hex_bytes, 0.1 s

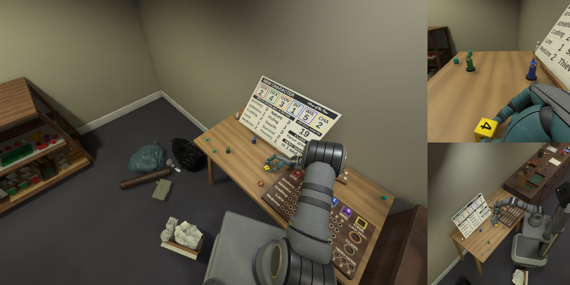R 272 717 390, -66 71 -26, -37 0 93, 10, tips 13 22 104, 13 53 105, 5 37 62. Base. Camera 1483, 0 80 61, 100 0 0

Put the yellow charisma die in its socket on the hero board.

800800800800800800FFF7FF80C7FB800800800800800800800800800
